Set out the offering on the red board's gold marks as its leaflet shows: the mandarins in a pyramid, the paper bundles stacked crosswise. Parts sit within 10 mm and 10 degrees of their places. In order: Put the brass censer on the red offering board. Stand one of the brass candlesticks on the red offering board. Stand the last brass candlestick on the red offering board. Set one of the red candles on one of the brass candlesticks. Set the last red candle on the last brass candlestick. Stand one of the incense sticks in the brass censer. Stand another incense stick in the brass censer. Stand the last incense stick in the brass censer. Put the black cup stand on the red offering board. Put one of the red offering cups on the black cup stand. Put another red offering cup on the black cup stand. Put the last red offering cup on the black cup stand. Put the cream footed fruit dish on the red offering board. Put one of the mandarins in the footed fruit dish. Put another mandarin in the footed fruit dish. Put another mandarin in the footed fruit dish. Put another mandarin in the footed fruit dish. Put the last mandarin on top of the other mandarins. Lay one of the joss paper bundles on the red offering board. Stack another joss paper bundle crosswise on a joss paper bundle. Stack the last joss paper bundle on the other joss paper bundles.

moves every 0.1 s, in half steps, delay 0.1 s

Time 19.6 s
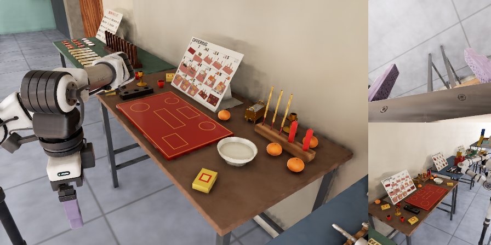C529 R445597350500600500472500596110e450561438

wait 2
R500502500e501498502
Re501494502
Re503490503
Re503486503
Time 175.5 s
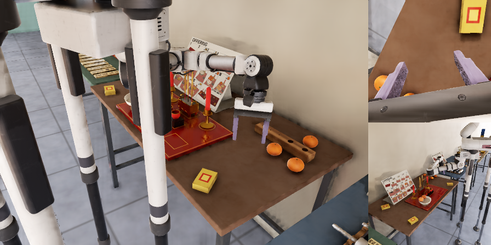C529 R550616435495597476403501522078e493577514

R567512554526500495500
R578528563531500493500
R581540565533498493500
R579546565533498493500
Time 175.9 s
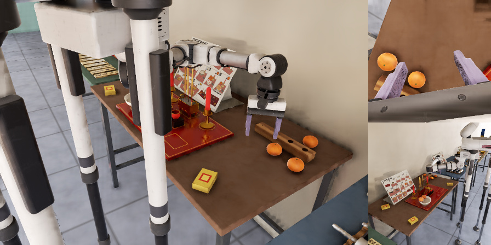C529 R564619446499600495403500522078e501569513

R576550564533500493500e543490484
R569554562533500493500e541500482
R559558554531500491500e538502481
R540552539521500494500
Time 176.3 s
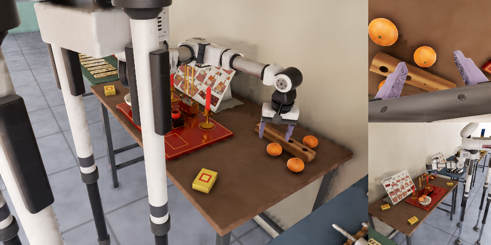C529 R579630458504598518402500521078e510567509

R519540524512500497500
R507522510
hold
hold
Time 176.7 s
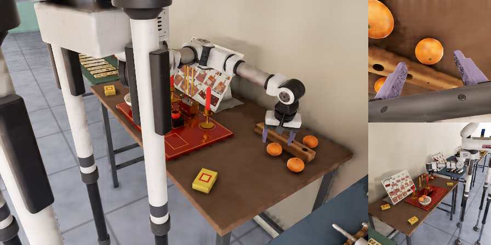C529 R583637463506597525402500521078e514568507

hold
R501512504
R502526506
R501540510
R501544512500500500472
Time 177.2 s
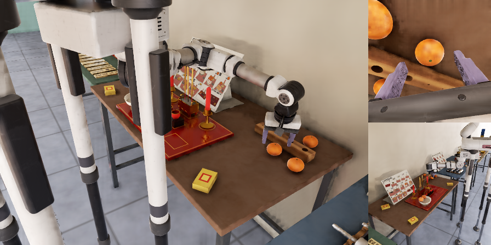C529 R584639463506597525402500521078e514569507

R503536510
R502526506
R501514502
hold
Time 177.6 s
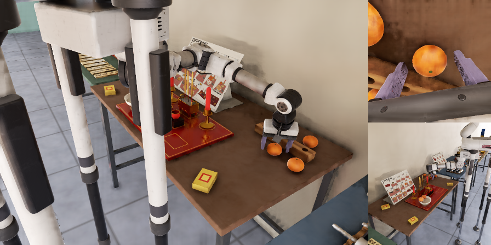C529 R584647465506597525402500521072e513572507

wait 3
R500500500500500500496
hold
hold
R500482500
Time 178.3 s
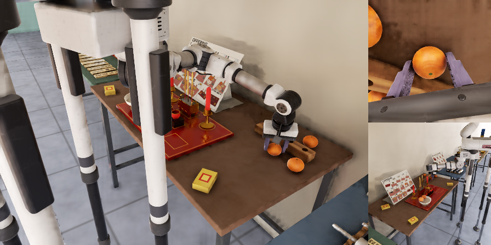C529 R584648465506597525402500521053e513572507

R499464502
R489444505500496500500e488480510
R474434510500490500500
R447436519500482500500
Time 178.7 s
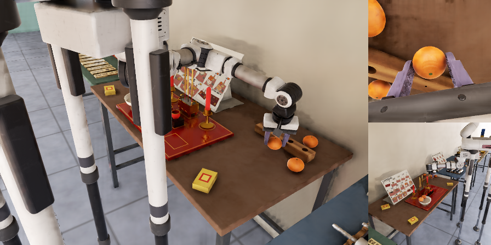C529 R582639466505597525402500520052e512569508

R424444526500474500500
R407460530500468500500
R398472535501466502500
R390484537501466502500e401498526
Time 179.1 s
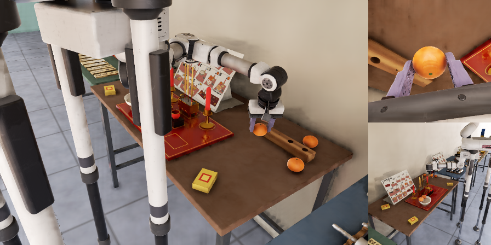C529 R566629472501597526400501501052e500564514

R388488538501464502500e396496521
R388492538498464501500e390462516
R388496538499466502500e389454511
R388496538501466502500e384472500
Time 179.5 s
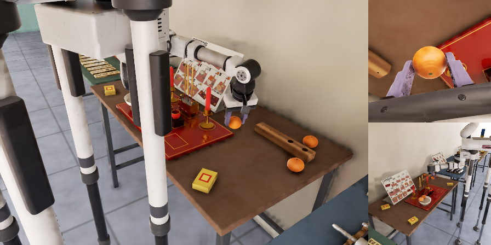C529 R543626480495597525403501476052e478560519

R390494537500464500500e374490490
R391494539500464500500
R392494543501466502500
R395494546501466502500
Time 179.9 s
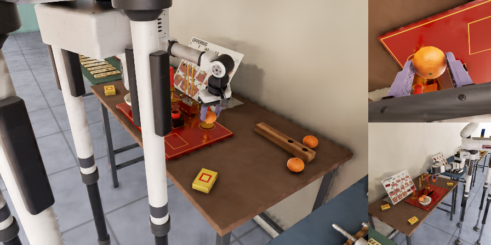C529 R520625488489597523412501452052e452556518

R396494550501466502500
R399494553500466500500e374488436
R402494559500466500500e387490430
R406494564500466500500e403490428
